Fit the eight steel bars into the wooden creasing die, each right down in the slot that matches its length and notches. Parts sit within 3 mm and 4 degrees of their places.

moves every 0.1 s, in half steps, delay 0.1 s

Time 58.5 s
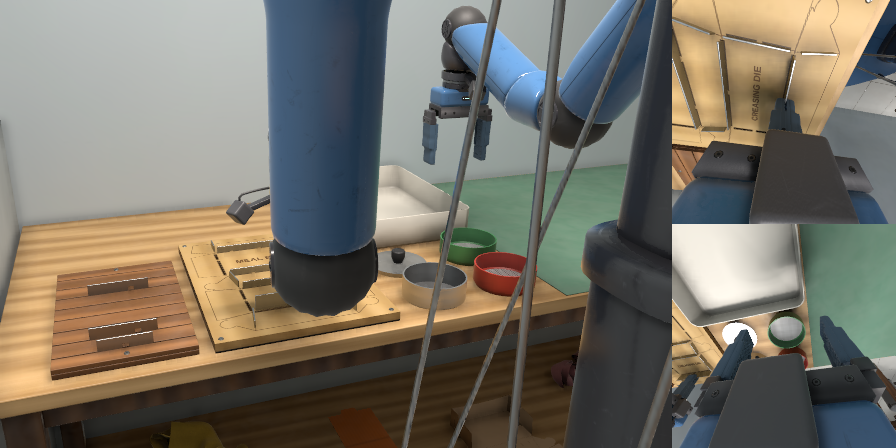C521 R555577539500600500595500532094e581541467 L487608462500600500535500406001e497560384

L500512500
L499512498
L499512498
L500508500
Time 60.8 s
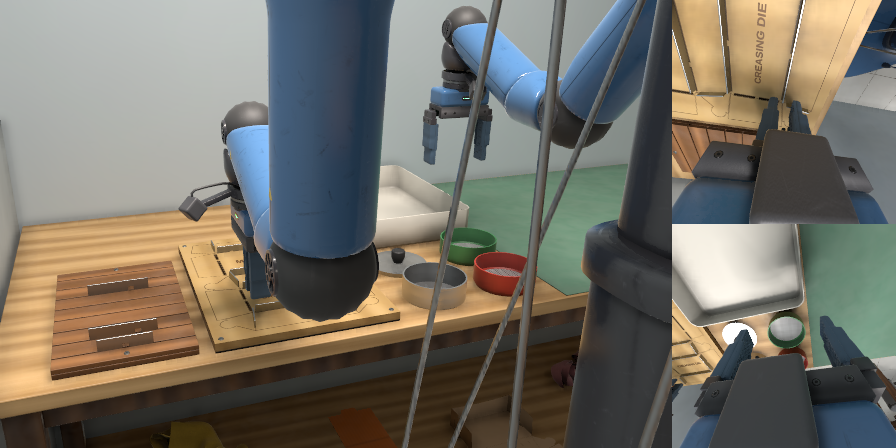C521 R555577539500600500595500532094e581541467 L467605454501600500535500406018e496560382

L379500454
L383500456
L391500460
L412502467
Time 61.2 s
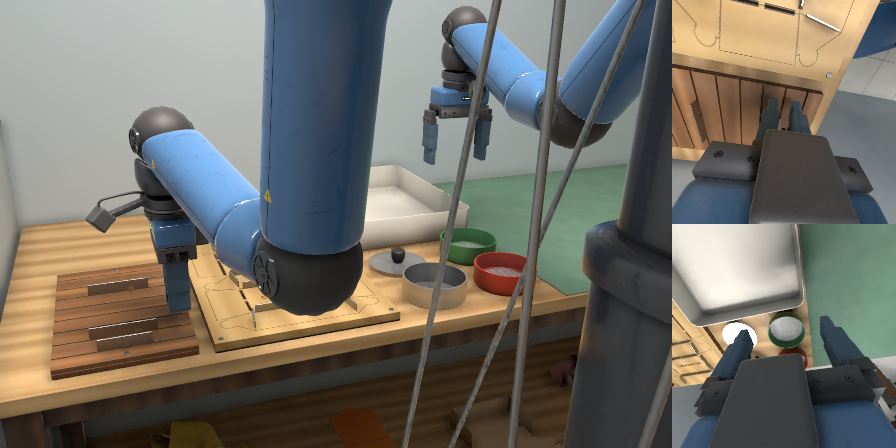C521 R555577539500600500595500532094e581541467 L444605446501600500535500406018e493560384

L441502479
L466502487
L487504495
L497506500
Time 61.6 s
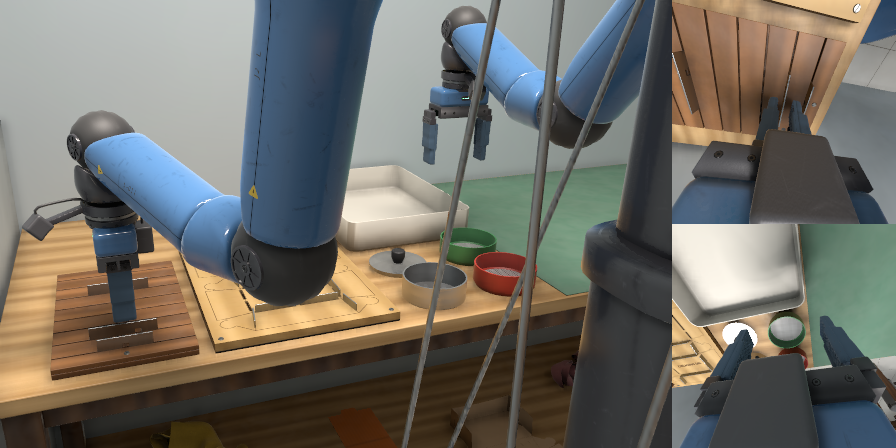C521 R555577539500600500595500532094e581541467 L429605440501600500535500406018e488559387

L501502502
hold
hold
hold
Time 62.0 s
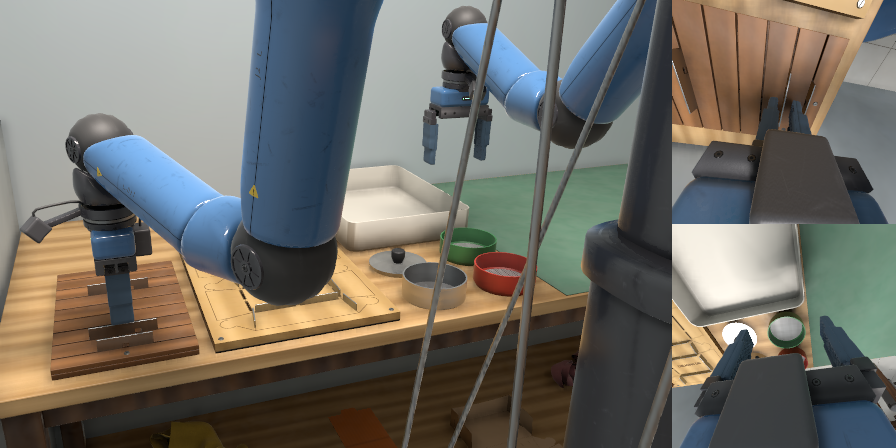C521 R555577539500600500595500532094e581541467 L429606440500600500535500406018e488559387

L502510499
L502520499
L502520499
L500514500500500500482
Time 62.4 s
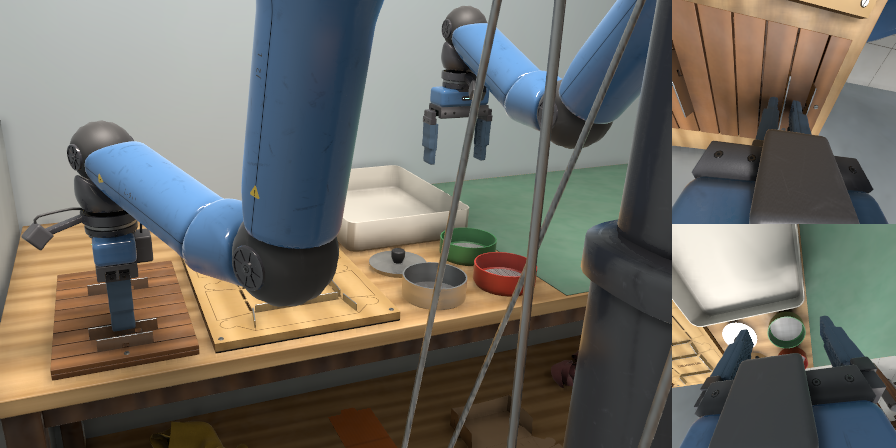C521 R555577539500600500595500532094e581541467 L430609440500600500535500406018e488559387

L500508500
hold
hold
hold
